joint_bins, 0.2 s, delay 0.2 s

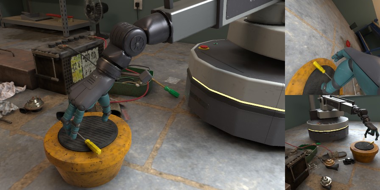R joints -16 78 143 -4 -40 -12, 748 191 191, 8 -18 -98, 90 44 0, 82, tips 15 -2 122, 24 96 121, 7 95 123, -9 31 78, -18 32 70. Torso joints 16. Camera 793 685 517, -31 -84 -45, -94 34 3

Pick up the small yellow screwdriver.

122 126 125 100 129 144 145 128 131 128 128 122 128 128 122 128 128 128 128 128 128 128 128
